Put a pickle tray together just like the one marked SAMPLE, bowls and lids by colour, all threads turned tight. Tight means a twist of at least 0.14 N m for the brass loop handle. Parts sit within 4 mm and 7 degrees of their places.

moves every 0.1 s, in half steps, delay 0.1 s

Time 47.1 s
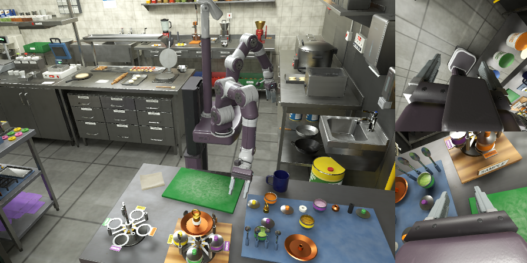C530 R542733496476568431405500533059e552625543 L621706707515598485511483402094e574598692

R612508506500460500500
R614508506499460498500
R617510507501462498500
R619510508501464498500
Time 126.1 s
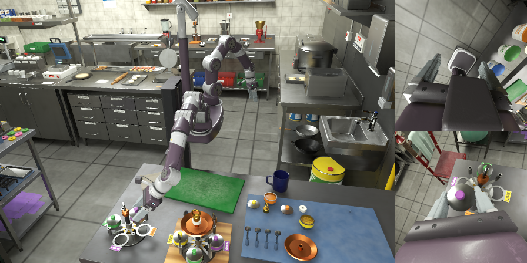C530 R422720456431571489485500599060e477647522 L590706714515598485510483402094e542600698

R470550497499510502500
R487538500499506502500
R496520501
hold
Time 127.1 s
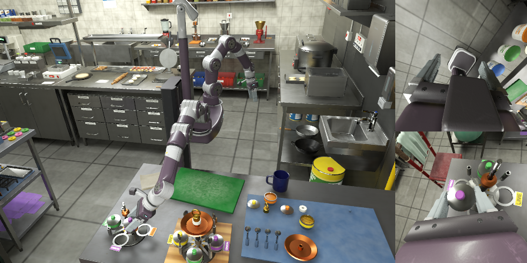C530 R418729455430571493490500599060e475657519 L590706714515598485510483402094e542600698

hold
hold
hold
R485498498
R468500497
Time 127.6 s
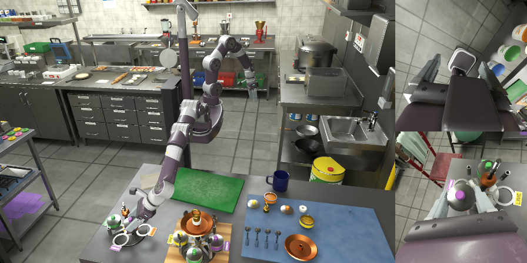C530 R418729455430571493490500599060e474657519 L590706714515598485510483402094e542600698

R452508493
R443516492
R450532494
R465540496
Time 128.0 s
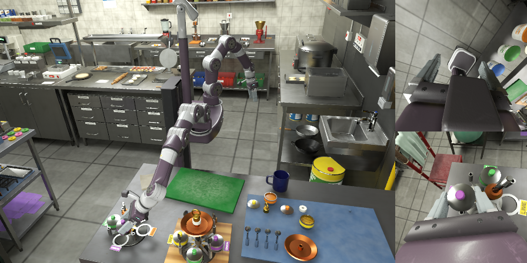C530 R407732454430571494490500600060e468666518 L590706714515598485510483402094e542600698

R481536499
R494526500
R498516501
R501512502
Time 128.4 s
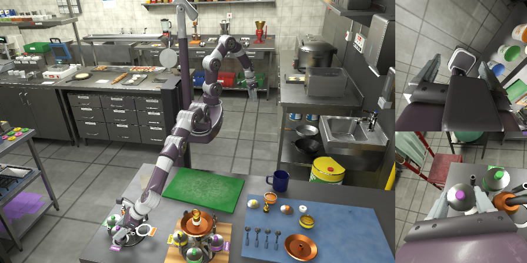C530 R404740453430571493490500599060e466674518 L590706714515598485510483402094e542600698

R501510502
R500512500
R501514502
R502516501
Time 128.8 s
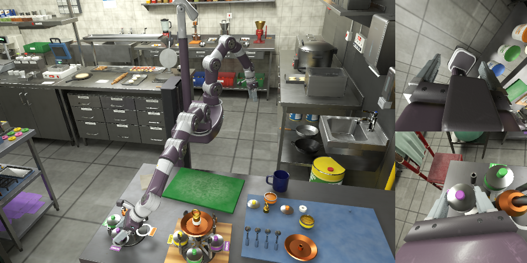C530 R403743453430571493490500599060e466677518 L590706714515598485510483402094e542600698

R502514501e499508496
R501510502e499504496
R501506502
R501502502500500500511
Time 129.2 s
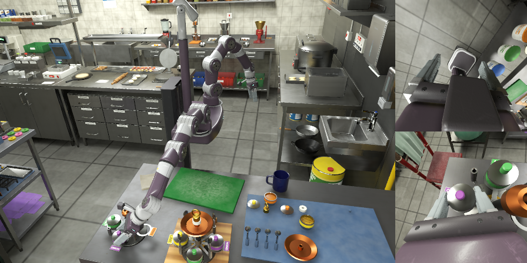C530 R403746453430571493490500599060e466679517 L590706714515598485510483402094e541600697

Re499496496
hold
hold
hold
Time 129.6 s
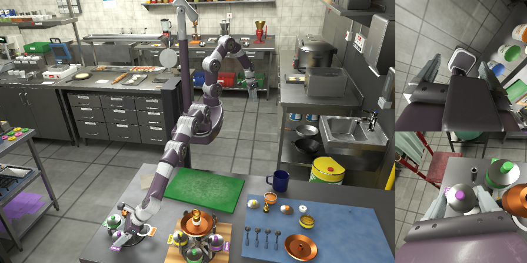C530 R403747453430571493490500599071e466679517 L590706714515598485510483402094e541601697

hold
R509490503
R520480504
R533470505498500501500
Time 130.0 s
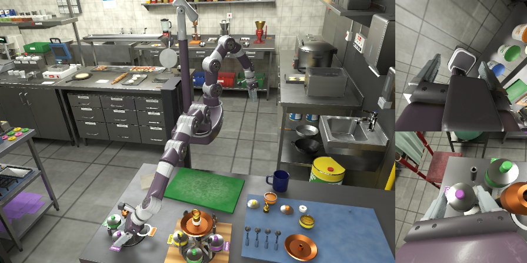C530 R405745453430571493490500599071e467675516 L590706714515598485510483402094e541601697

R544464508498498501486
R562460513496494499500
R581460520496492499500
R588458530495490497500
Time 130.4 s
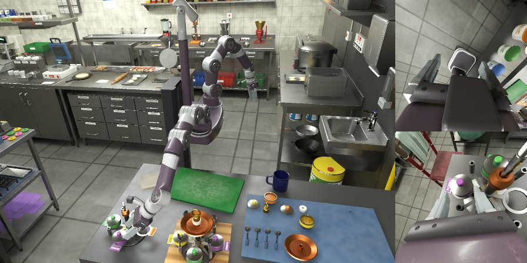C530 R418737455430570487485503599057e474659518 L590706714515598485510484402094e541601697

R591458538495488497500
R591458546495490497500e527456521 Le511486507
R591460552494492495500
R590464557494492495500
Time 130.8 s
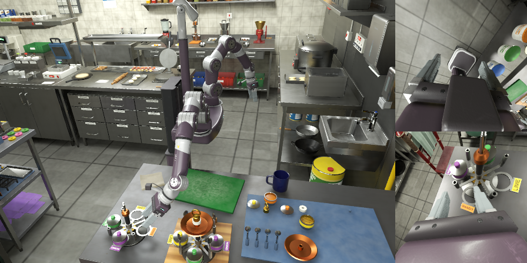C530 R437728463432570478477509597057e484642528 L590706714515598485510484402094e542599698

R589470559496490495500
R587472555498490494500
R588474557500488492500
R592480556500486492500
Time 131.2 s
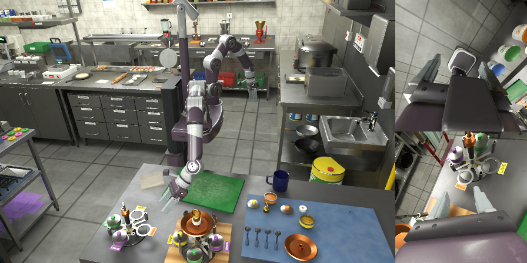C530 R457722475437572470469513594057e494630540 L590706714515598485510484402094e542599698

R595484551500484494500
R597490546502480493500
R601494543503478491500
R605498536505476490500
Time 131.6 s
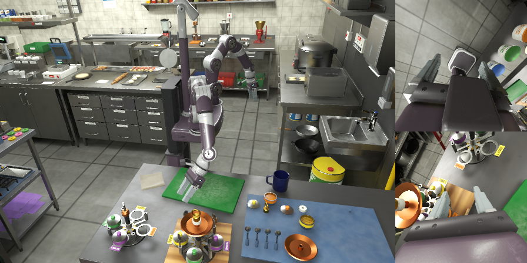C530 R478720485446574461456515589057e501623551 L590706714515598485510483402094e542599698

R607504531506474492500
R609508522506472492500
R611512517508470491500
R612514510510470491500
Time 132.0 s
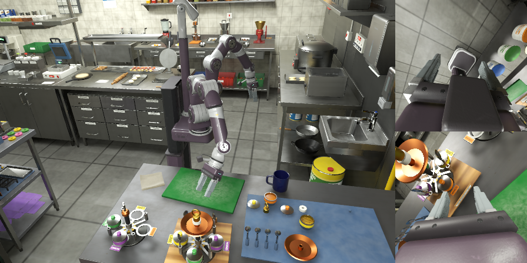C530 R502721490459579454440514578057e509621556 L590706714515598485510483402094e542599698

R611518509510470493500
R611520502510472493500
R613522500511472495500
R612522498513472494500
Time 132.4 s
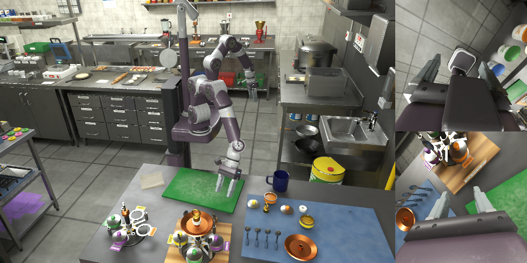C530 R525726491471583453425511565057e518623553 L590706714515598485510483402094e542599698

R611522500513474494500
R611524500511476497500
R609524501511476497500
R607526503511478497500
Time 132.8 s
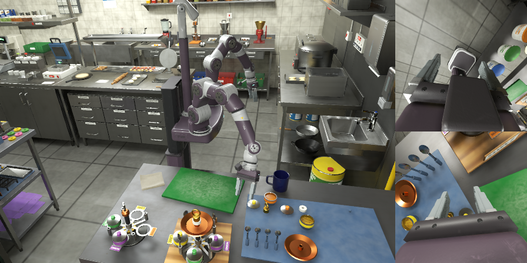C530 R549731491481588457415507552057e530627549 L590707714515598485510483402094e542599698

R609526507510478499500
R608524512510478499500
R606524514510478499500
R608524518510478499500
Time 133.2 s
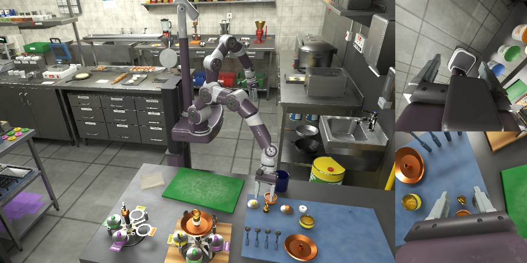C530 R572737493487591462408503539057e542635547 L590707714515598485510483402094e542599698

R604524521510480499500
R592522523508484500500
R578518523506486498500
R560514518504490499500
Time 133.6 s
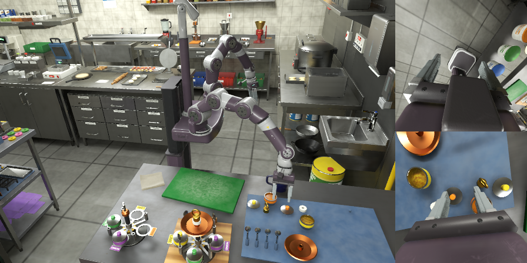C530 R592742497490594466404500528057e552645548 L590707714515598485510483402094e542599698

R541508513502494499500
R521504508
hold
hold
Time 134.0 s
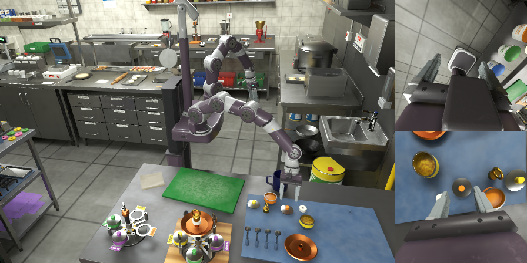C530 R598743499491594467403499525057e555649549 L590707714515598485510483402094e542599698

hold
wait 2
R498498499
hold
hold
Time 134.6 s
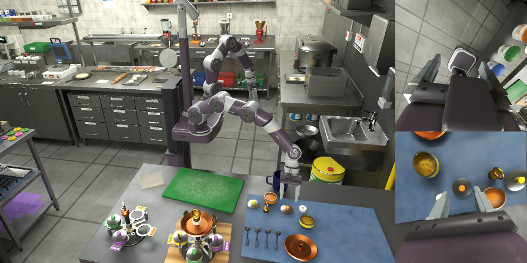C530 R598743499491594467403500525057e555649549 L590707714515598485510483402094e542599698

hold
R494512493500500500471
R492526488
R494536487
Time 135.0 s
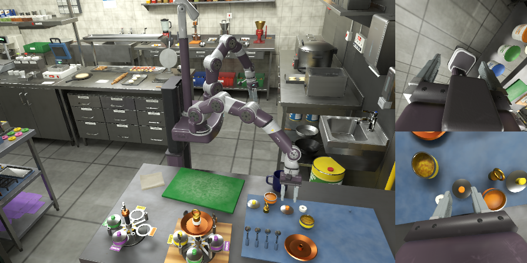C530 R597746498491594467403499525028e555651548 L590707714515598485510483402094e542599698

R497538489499498498500
R498530492
R495520497
R498512501
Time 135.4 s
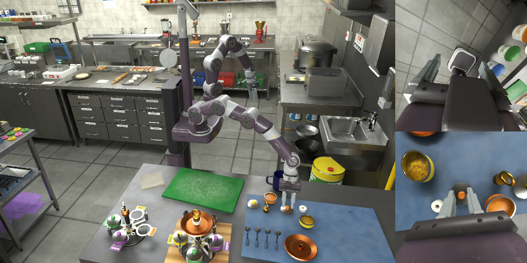C530 R596753496491594467403500524028e556657546 L590706714515598485510483402094e542599698

R498506501
R498504501
R498504501
hold
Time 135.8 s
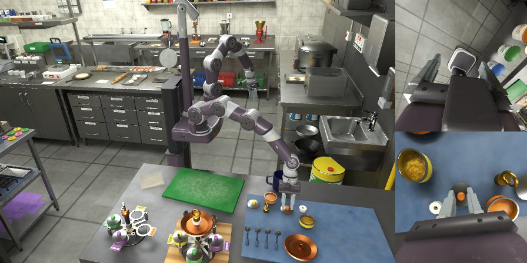C530 R597755496492594467403500524028e556658546 L590707714515598485510483402094e542599698

hold
R499498502500500500471
hold
hold
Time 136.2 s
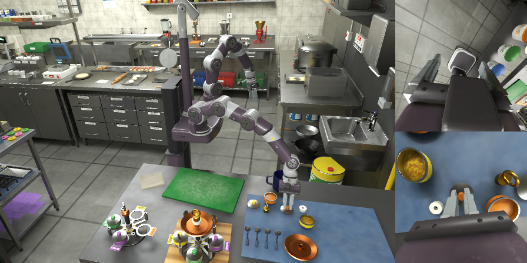C530 R597755496492594467403500524016e556658546 L590707714515598485510483402094e542599698

R498498501
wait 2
R498488501
R496476501
R497464503
R493454506
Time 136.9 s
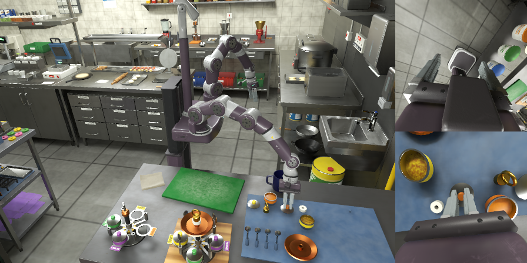C530 R596752496492594467403500524016e555654547 L590707714515598485510483402094e542599698

R487446512500502500500
R479442521
R463444538
R450456555
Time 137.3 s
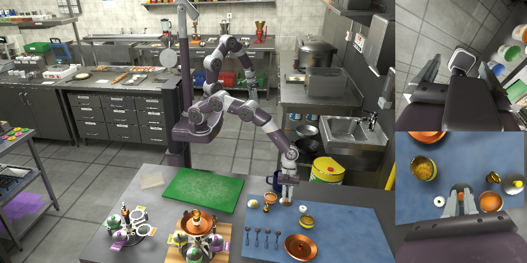C530 R594741499492594466403501525016e552641550 L590707714515598485510483402094e542599698

R443482561
R444506558502500501500
R457520544
R471522529
